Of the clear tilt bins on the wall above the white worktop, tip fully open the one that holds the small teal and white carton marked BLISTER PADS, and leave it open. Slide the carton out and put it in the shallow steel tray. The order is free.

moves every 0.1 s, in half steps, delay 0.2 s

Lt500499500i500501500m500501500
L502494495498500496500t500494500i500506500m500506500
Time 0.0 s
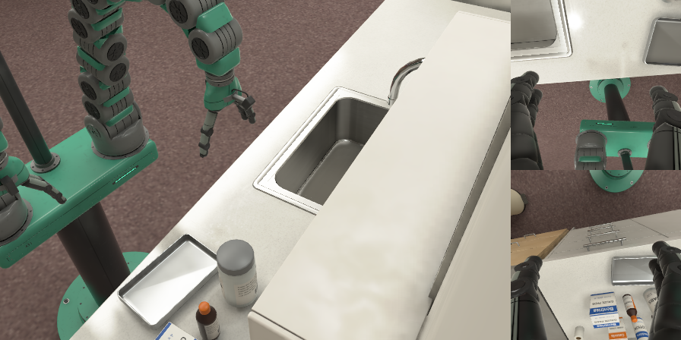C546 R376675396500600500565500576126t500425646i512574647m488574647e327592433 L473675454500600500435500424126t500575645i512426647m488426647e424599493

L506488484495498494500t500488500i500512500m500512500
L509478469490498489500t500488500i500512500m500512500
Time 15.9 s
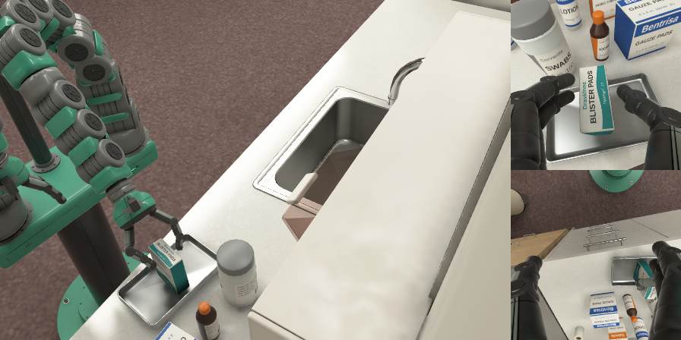C546 R376675395500600500565500576126t500425646i512574647m488574647e327592433 L439709396555559441421515441053t500536645i512466646m488465646e365628471

L486450511
L482438518
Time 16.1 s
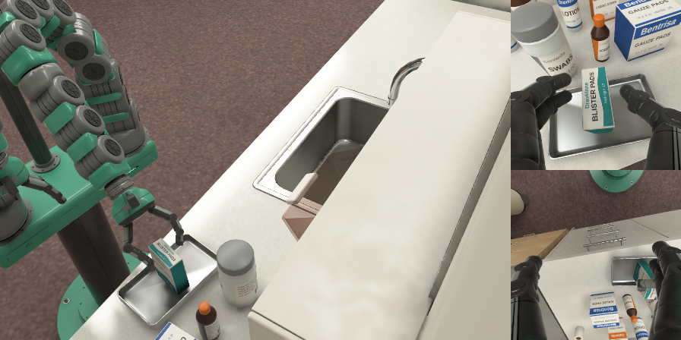C546 R376675396500600500565500576126t500425646i512574647m488574647e327592433 L438706397555559441421515441058t500538645i512463646m488463646e365627472

L479436521
L477438522
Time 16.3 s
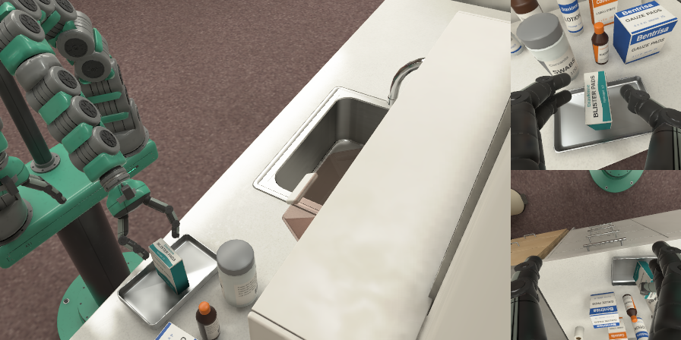C546 R376675395500600500565500576126t500425646i512574647m488574647e327592433 L437700399555559441421515441058t500538645i512463646m488463646e364623476

L481446520
L485456516
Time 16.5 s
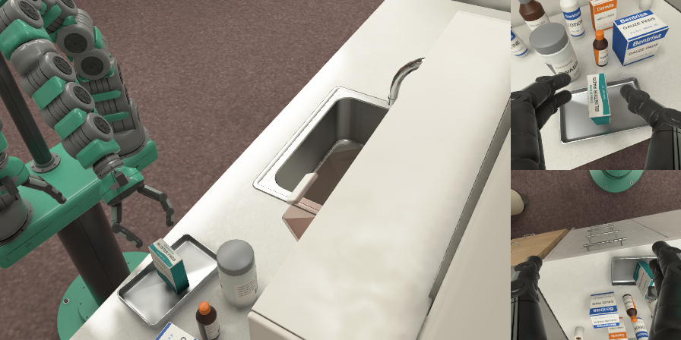C546 R376675395500600500565500576126t500425646i512574647m488574647e327592433 L434694401555559441421515441058t500538645i512463646m488463646e363619482

L490474507
L496490502
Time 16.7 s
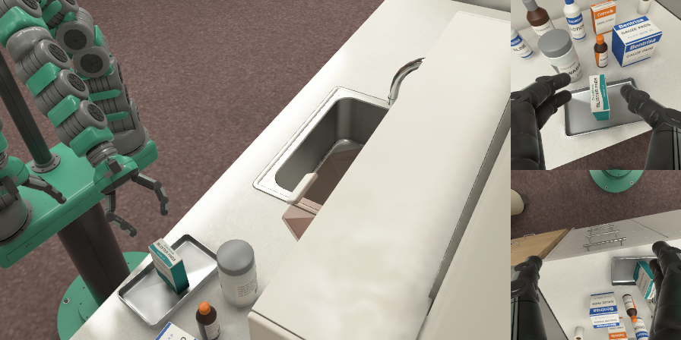C546 R376675396500600500565500576126t500425646i512574647m488574647e327592433 L432688404555559441421515441058t500538645i512463646m488463646e361615488

hold
L500500500
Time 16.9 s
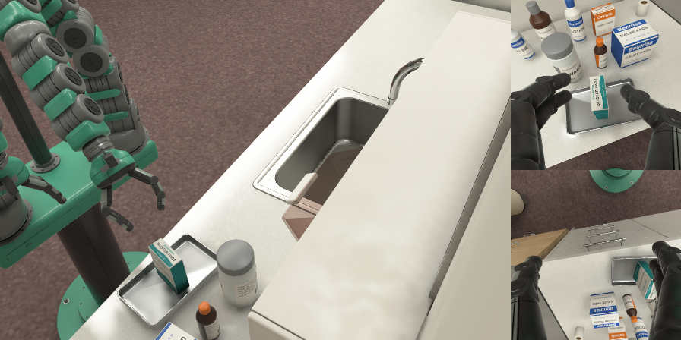C546 R376675396500600500565500576126t500425646i512574647m488574647e327592433 L432686404555559441421515441058t500538645i512463646m488463646e361614490

hold
hold
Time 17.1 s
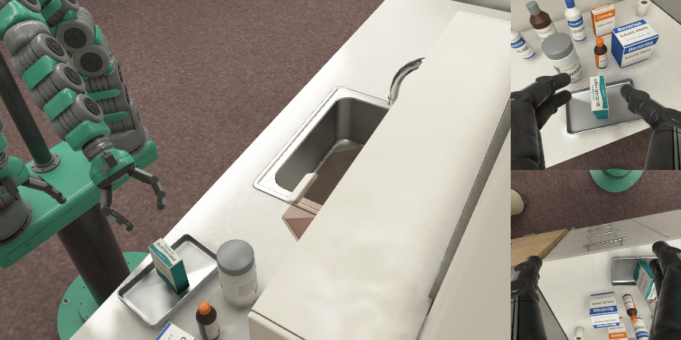C546 R376675396500600500565500576126t500425646i512574647m488574647e327592433 L432686404555559441421515441058t500538645i512463646m488463646e361613490

hold
hold
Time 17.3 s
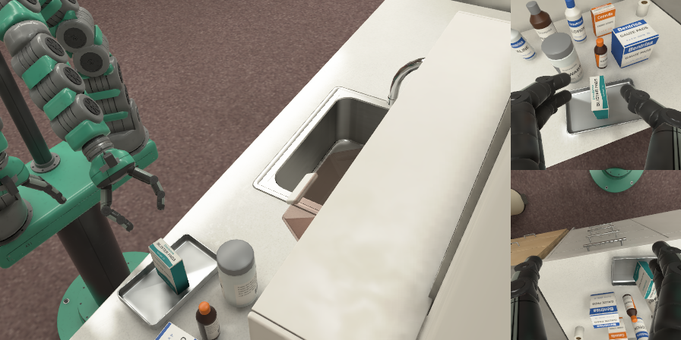C546 R376675396500600500565500576126t500425646i512574647m488574647e327592433 L432686404555559441421515441058t500538645i512463646m488463646e361613490

hold
hold
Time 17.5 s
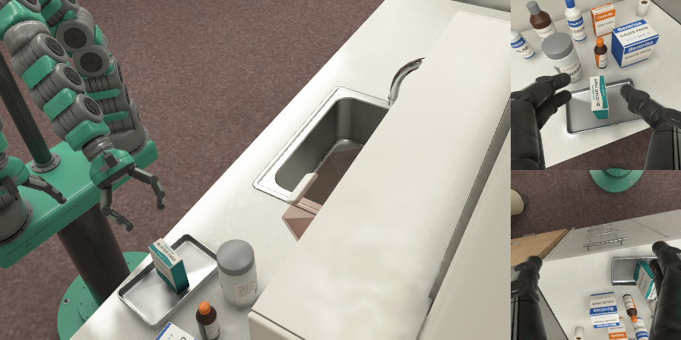C546 R376675396500600500565500576126t500425646i512574647m488574647e327592433 L432686404555559441421515441058t500538645i512463646m488463646e361613490

hold
hold
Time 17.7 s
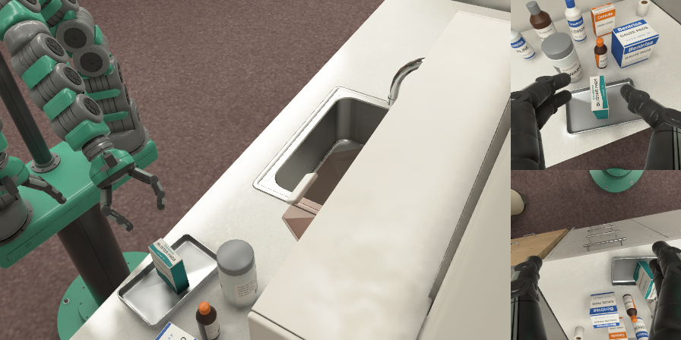C546 R376675396500600500565500576126t500425646i512574647m488574647e327592433 L432686404555559441421515441058t500538645i512463646m488463646e361613490

done
